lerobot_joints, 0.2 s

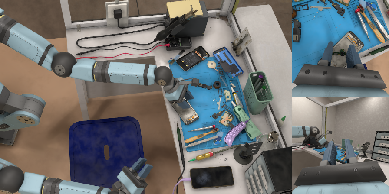R joints 51 -4 -1 42 -57 61 -120, 859 -98 135, 40 76 52, 78 -58 24, 24. L joints 67 -11 28 35 -19 -57 163, 953 238 54, 67 -9 -73, -13 -99 0, 35. Torso joints 118. Camera 921 -563 1518, -8 47 -88, 97 25 5
{"right_j1.pos": 51.4, "right_j2.pos": -3.9, "right_j3.pos": -1.5, "right_j4.pos": 42.4, "right_j5.pos": -57.5, "right_j6.pos": 61.1, "right_j7.pos": -120.3, "right_grip.pos": 26, "left_j1.pos": 67.3, "left_j2.pos": -10.7, "left_j3.pos": 27.8, "left_j4.pos": 35.3, "left_j5.pos": -18.7, "left_j6.pos": -56.8, "left_j7.pos": 163.4, "left_grip.pos": 37, "t1.pos": 118.2}

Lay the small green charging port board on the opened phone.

{"right_j1.pos": 51.4, "right_j2.pos": -3.8, "right_j3.pos": -1.5, "right_j4.pos": 42.4, "right_j5.pos": -57.5, "right_j6.pos": 61.1, "right_j7.pos": -120.3, "right_grip.pos": 26, "left_j1.pos": 68.0, "left_j2.pos": -10.8, "left_j3.pos": 27.5, "left_j4.pos": 31.8, "left_j5.pos": -19.6, "left_j6.pos": -54.1, "left_j7.pos": 165.3, "left_grip.pos": 35, "t1.pos": 118.1}
